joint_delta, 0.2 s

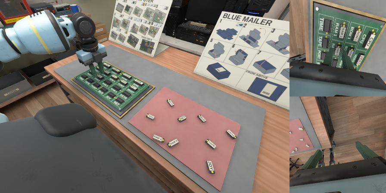R joints 151 57 -86 103 -65 115 -128, 436 -317 283, 0 0 -100, 0 -100 0, 110. L joints 136 86 -103 101 91 -93 105, 430 534 58, 0 1 -100, 100 0 0, 28. Torso joints 370. Base. Head 39 46. Camera 189 51 412, 53 44 -73, 63 -77 0

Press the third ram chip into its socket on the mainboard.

L509496515519508477493500 E500500
